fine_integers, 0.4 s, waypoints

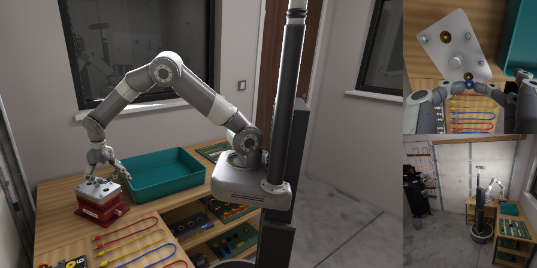R 655 102 184, 0 -1 -100, -68 -73 1, 15, tips 0 -21 158, 30 101 173, 0 17 160, -30 101 173. Base. Camera 9 858 753, 24 -90 -35, -97 -25 0
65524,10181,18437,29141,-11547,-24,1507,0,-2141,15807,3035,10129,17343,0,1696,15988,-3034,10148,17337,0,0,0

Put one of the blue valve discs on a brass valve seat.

65667,10425,18437,29197,-11563,-8,25,0,-1892,15625,3034,10094,17362,0,1259,15748,-3034,10111,17357,-2,0,1
